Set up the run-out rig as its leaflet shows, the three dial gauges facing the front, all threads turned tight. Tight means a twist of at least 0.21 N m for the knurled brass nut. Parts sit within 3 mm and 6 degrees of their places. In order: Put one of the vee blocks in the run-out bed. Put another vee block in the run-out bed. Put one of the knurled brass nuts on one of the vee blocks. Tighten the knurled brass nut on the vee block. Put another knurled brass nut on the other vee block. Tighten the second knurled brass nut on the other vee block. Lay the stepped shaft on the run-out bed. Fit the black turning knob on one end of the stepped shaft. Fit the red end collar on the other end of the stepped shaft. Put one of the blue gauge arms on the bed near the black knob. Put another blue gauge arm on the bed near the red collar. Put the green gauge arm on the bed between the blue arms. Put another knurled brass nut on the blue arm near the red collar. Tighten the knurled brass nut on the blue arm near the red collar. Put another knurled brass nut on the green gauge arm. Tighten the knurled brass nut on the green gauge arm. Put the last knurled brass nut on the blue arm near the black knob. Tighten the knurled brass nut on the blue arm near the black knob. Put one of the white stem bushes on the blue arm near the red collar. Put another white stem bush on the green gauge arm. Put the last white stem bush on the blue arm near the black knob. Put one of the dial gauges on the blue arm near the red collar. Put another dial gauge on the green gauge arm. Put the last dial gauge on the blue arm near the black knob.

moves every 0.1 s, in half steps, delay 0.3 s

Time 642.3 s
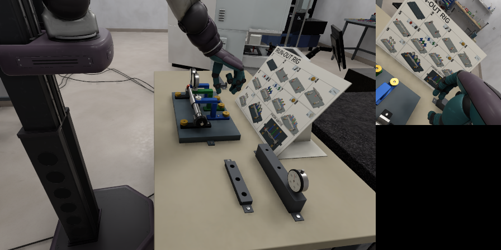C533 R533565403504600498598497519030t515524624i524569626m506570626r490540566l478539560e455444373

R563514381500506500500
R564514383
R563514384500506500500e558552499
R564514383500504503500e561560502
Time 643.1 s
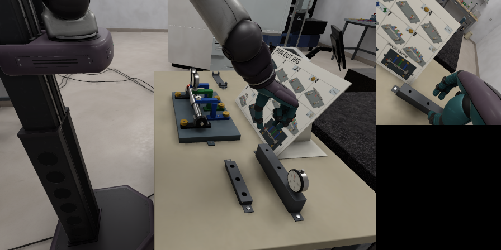C533 R556571362501600500599499513030t515524624i524569626m506570626r490540566l478539560e467455370

R533534437
R516528468
hold
hold
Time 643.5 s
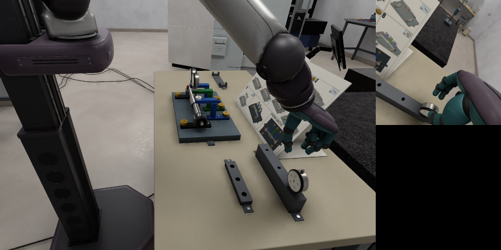C533 R567574343500600500599500511030t515524624i524569626m506570626r490540566l478539560e475467368

hold
hold
hold
hold
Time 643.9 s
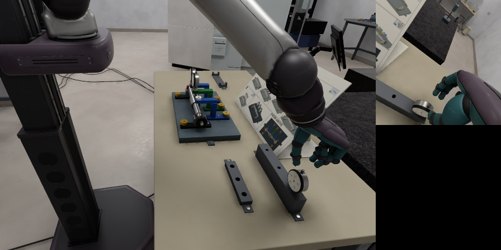C533 R569577338500600500599500511030t515524624i524569626m506570626r490540566l478539560e477473366

R496498501
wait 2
R494520500500498500500
R493540501500494500500
R493558501
R494558500
R496552501
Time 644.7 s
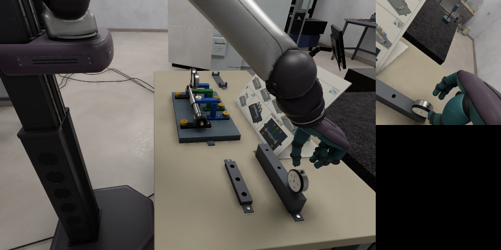C533 R569579338500600500599500511030t515524624i524569626m506570626r490540566l478539560e477473366

R496544501
R497528503
hold
hold
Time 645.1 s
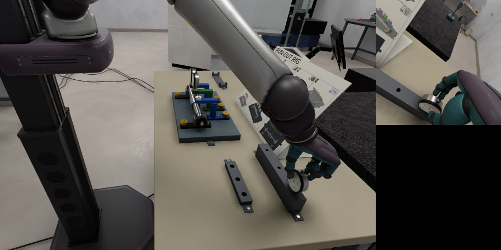C533 R569589338500600500599500513030t515524624i524569626m506570626r490540566l478539560e478481363

hold
Rt501507500i497493500m498493500
Rt502519499i498490500m498490501
Ri498489499m498490500
Rt501516498i499487498m499489499
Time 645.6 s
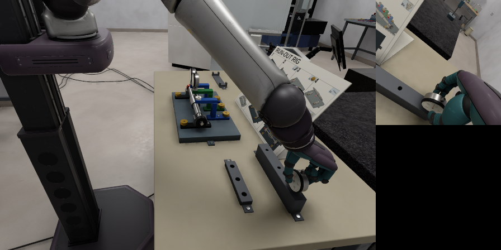C533 R569591338500600500599500513028t515525624i523567626m506568626r490540566l478539560e478484363

Rt502524494i499485496m500487497
Rt503533488m500486496
Rt502537486m501486495
Rt501538485
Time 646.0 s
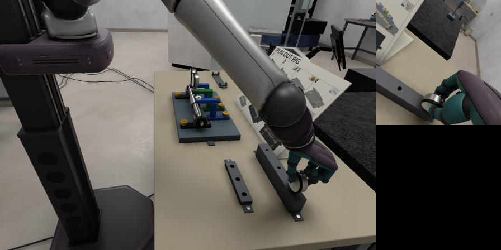C533 R569591338500600500599500513016t516531626i521563627m503562628r490540566l478539560e478483363

Rt500538484
Rt499538483
hold
hold
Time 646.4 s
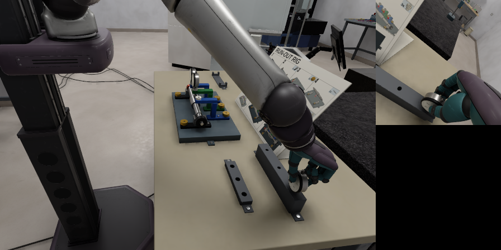C533 R569591338500600500599500513015t517534626i521565627m502563629r490540566l478539560e478483363

R494488503
R494472503
R494452503
R494438506
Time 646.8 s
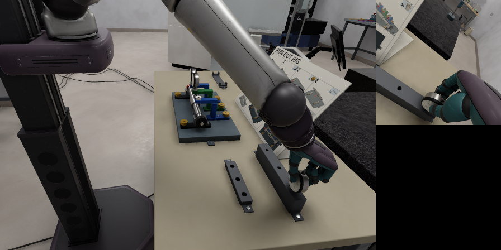C533 R569591338500600500599500513015t516535626i521566627m502564630r490540566l478539560e478483363

R487428518
R476426535
R459436563
R442450586501498499500
